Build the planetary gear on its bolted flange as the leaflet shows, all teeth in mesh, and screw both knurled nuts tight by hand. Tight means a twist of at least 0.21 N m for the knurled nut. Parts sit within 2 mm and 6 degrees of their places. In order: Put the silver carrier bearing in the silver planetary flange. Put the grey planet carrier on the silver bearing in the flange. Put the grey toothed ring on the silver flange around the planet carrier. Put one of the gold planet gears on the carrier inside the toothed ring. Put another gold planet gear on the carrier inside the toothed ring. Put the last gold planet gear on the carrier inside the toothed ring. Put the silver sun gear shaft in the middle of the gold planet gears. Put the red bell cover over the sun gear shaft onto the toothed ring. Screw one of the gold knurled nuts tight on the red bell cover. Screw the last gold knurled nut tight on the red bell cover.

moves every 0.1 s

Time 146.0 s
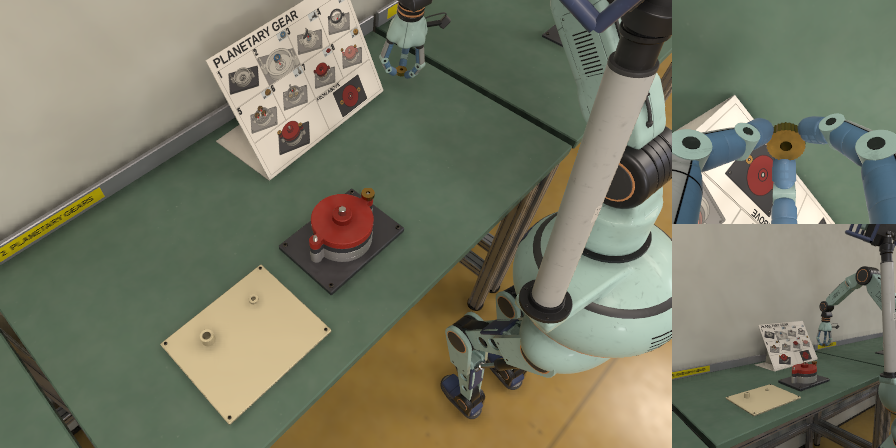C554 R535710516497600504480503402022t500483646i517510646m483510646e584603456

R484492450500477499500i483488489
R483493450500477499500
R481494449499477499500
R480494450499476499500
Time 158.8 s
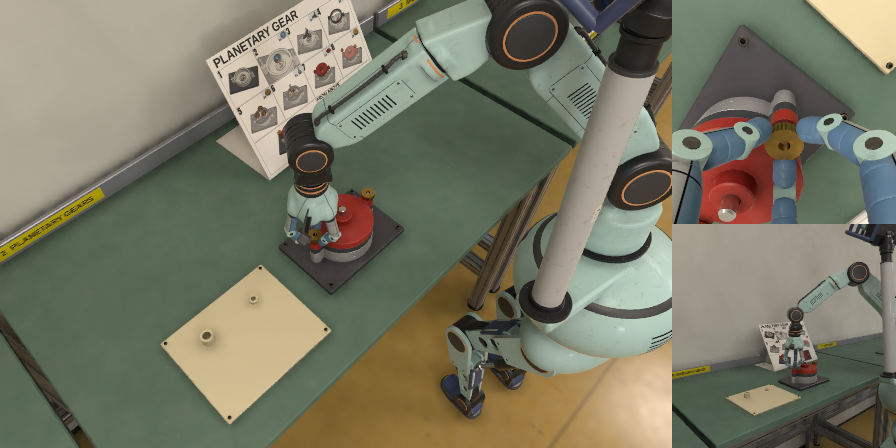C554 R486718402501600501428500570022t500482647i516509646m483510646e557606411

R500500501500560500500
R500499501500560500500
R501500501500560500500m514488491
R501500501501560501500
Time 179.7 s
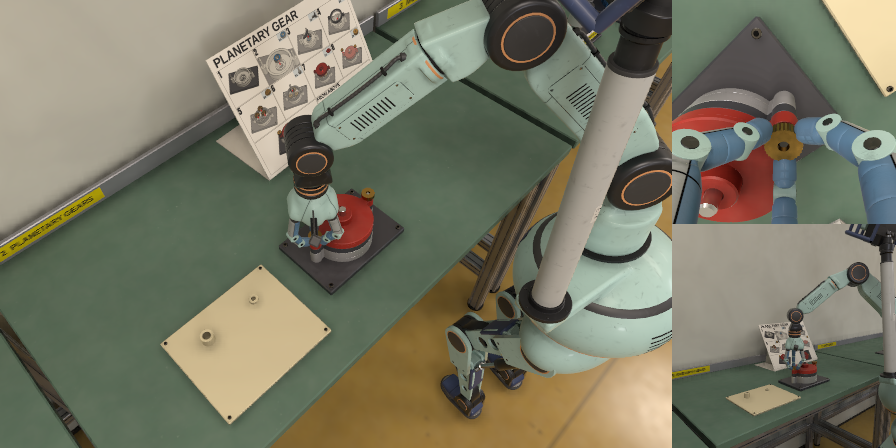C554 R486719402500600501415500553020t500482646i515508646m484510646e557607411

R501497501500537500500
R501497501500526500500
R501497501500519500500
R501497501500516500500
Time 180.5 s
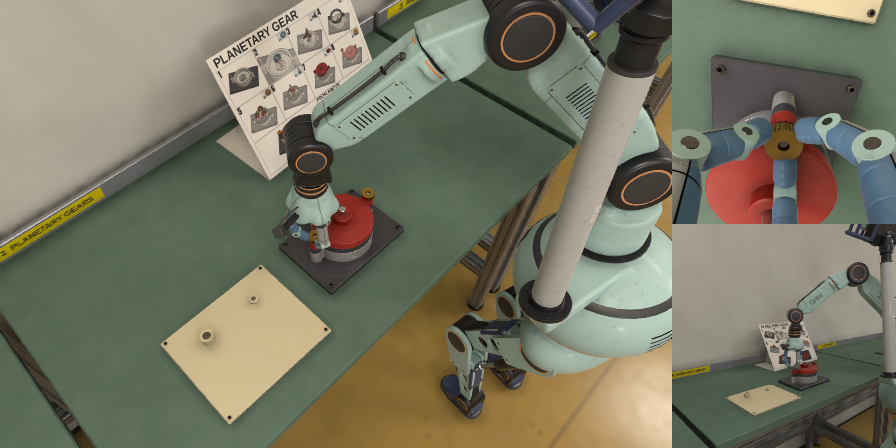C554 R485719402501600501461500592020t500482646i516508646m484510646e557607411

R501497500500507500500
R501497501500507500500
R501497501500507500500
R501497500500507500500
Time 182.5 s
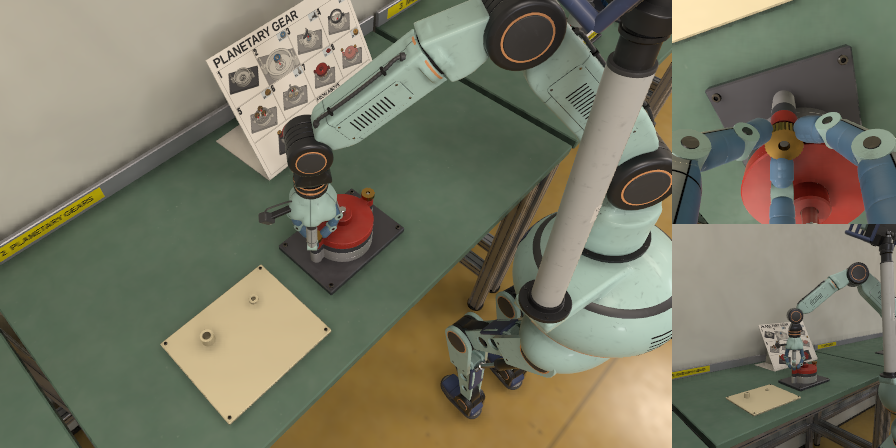C554 R486719402501600501505499600020t500482646i516507646m483508646e557607411

R501497501500508500500i460482465m537476466
R501497500500508500500
R501498500500507500500
R501498500500507500500
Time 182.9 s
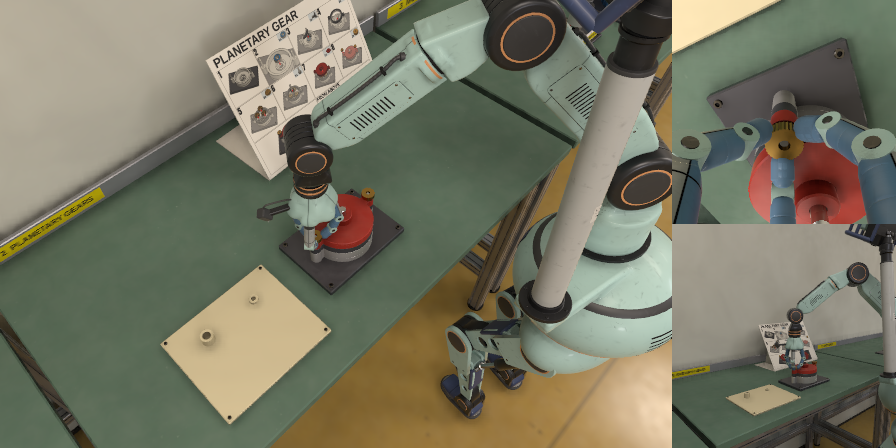C554 R486719402501600501515499599020t500482646i517507646m484508646e557607411

R501497501500508500500
R501497501500508500500
R501498500500508501500
R501497500500507501500
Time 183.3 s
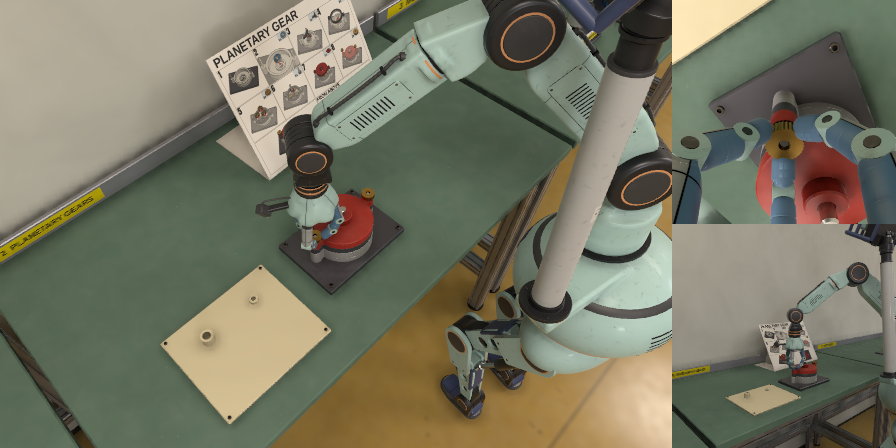C554 R486719402501600500526499597020t500482646i517507646m484509646e557607411

Ri458484465
R500498501500502500500
hold
hold
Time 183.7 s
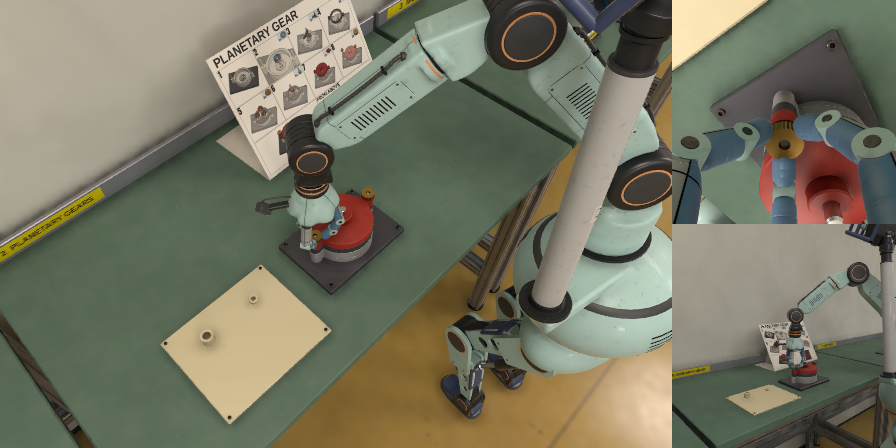C554 R486719402501600500529499596020t500482646i518506646m485509646e557607411

R500497501500504500500
R500497500500507500500
R500498500500508500500
R500497501500507500500i457485464m535474466
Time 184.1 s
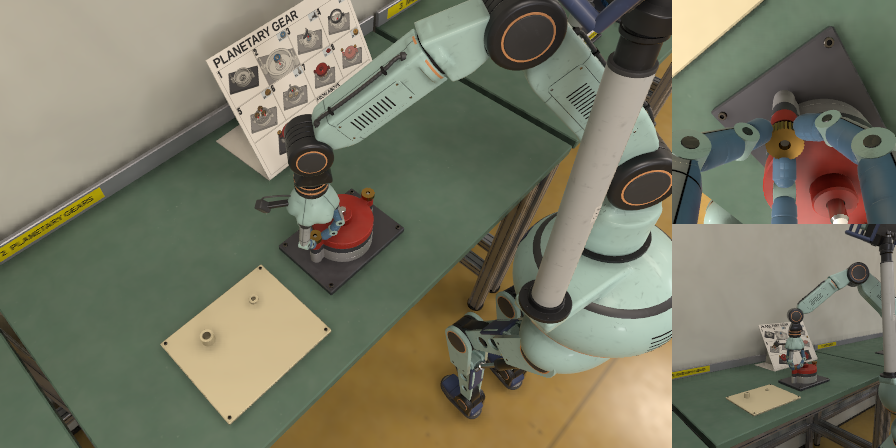C554 R486719402501600500536499593020t500482646i518506646m485509646e557607411

R500497501500505500500
hold
hold
Rt500526485i465485474m529480477
R500496501t500509496i486496494m511492494
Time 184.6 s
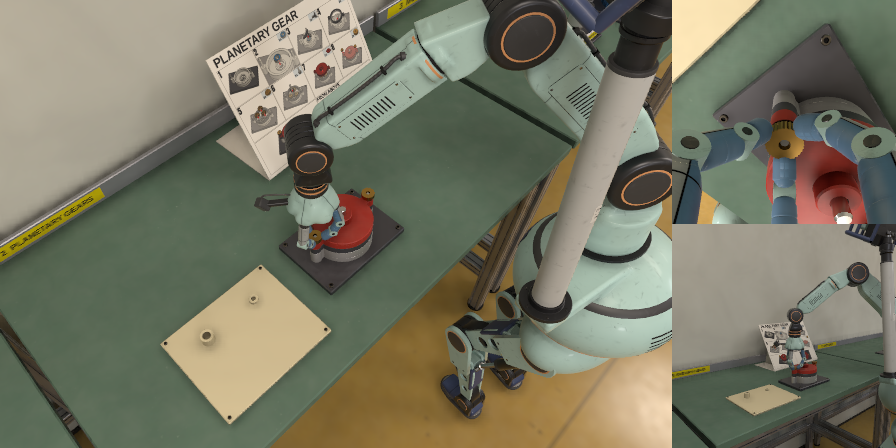C554 R486718402501600500539499592021t500482646i518506646m485509646e557607411

Rt500499500i501501500m499500500
R500494500t500497500i502502500m497501500
R500486500t500496499i503503499m496502499
R501477501500500501500t500491500i508507500m492505500
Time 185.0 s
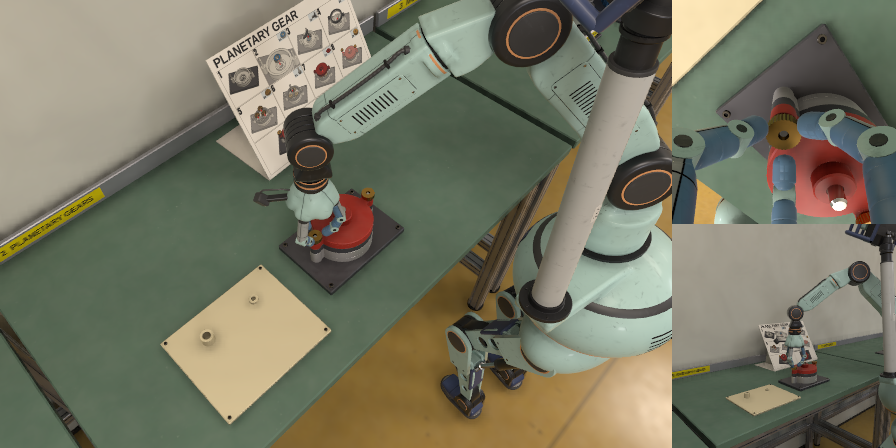C554 R485714403500600500539500592029t500477646i521509646m481511646e558606412

R502466505499501508500i506506500m493504500
R503458511498502516500
R504458523498505519500t500499500i501502500m498501500
R506462535498508518500
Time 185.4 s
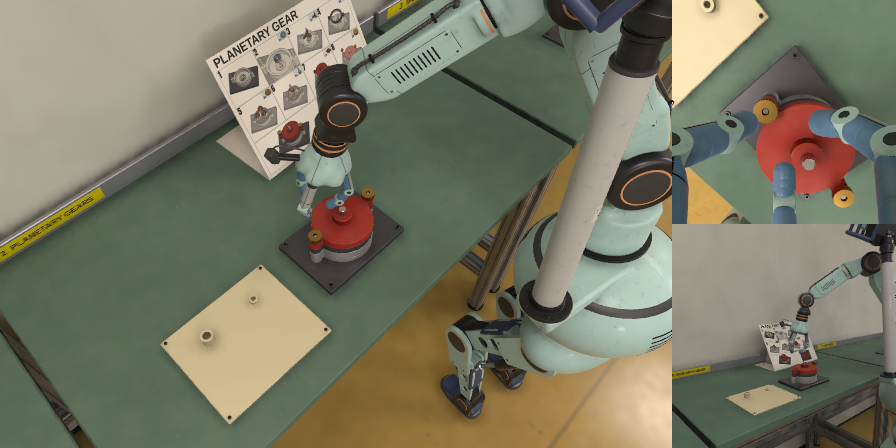C554 R486697410478597498543512590043t500471647i526514646m475515646e573594415

R507470543499510517500
R508477547500511516500
R511483549501511516500
R514487551502512516500
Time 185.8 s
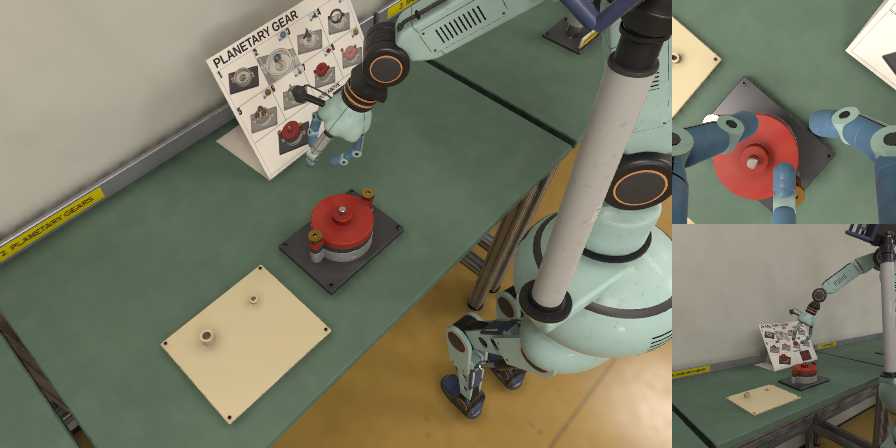C554 R489687430454589503553524582043t500471647i526514646m475515646e590587421

R516490551502512515500
R518492550503513514500
R520494550504513513500
R522496549504513512500
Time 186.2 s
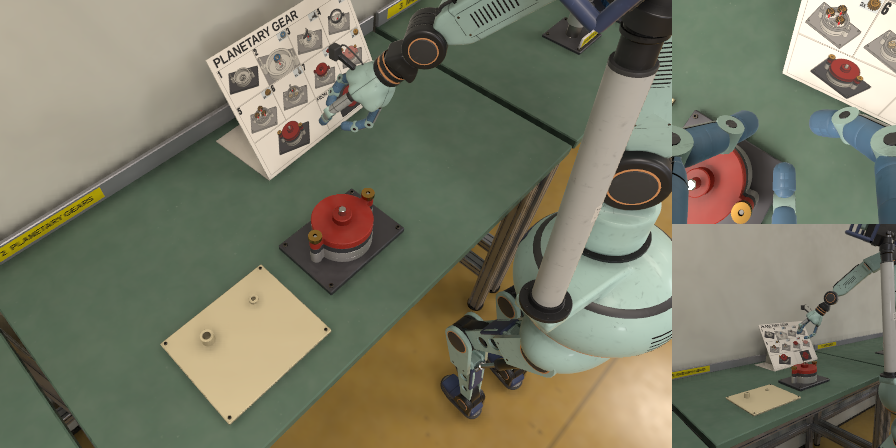C554 R496684452439577516561533572043t500471647i526514646m475515646e601584423

R523498547505512511500
R523499543505511509500
R520499536504509508500
R516500527504507506500
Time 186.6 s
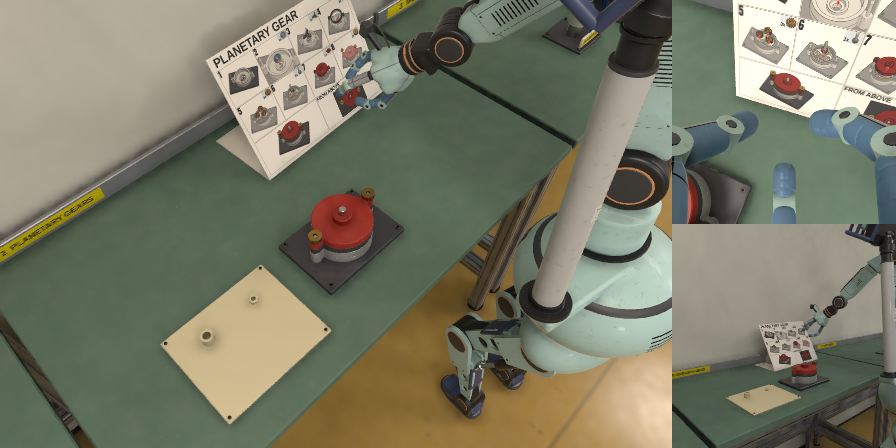C554 R505683469432567530566538564043t500471646i526514646m475515646e606583423

R510501515502504503500
R504500506501502501500
hold
hold
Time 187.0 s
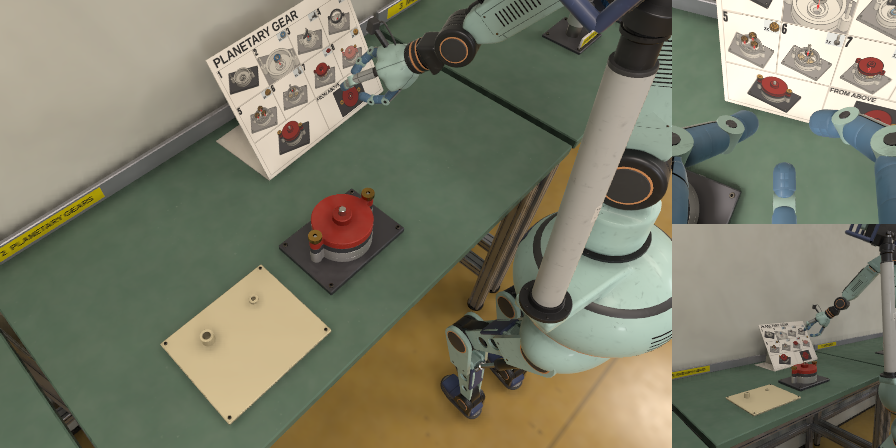C554 R506683471432565532567539563043t500471647i526514646m475515646e607582423

hold
hold
hold
hold
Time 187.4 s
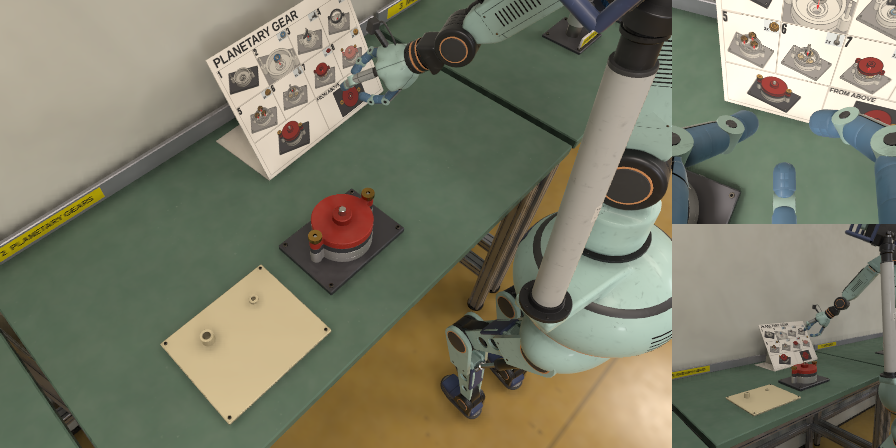C554 R506683471432566532567539563043t500471647i526514646m475515646e607582423

hold
hold
hold
hold
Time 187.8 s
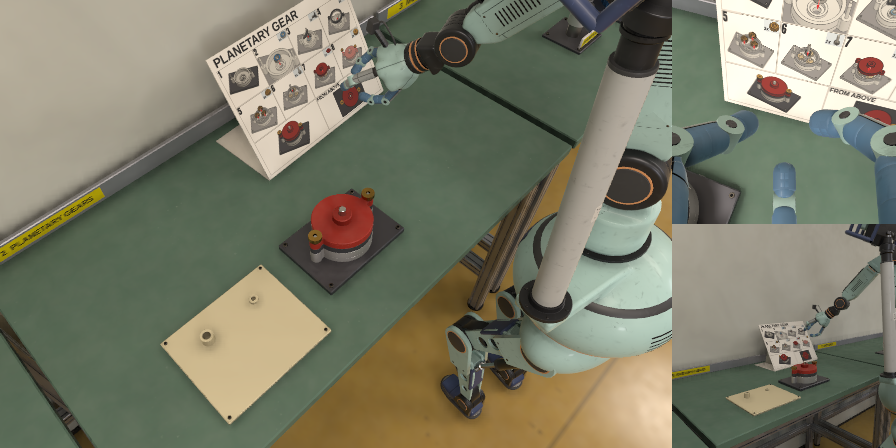C554 R506683471432566532567539563043t500471646i526514646m475515646e607582423

done
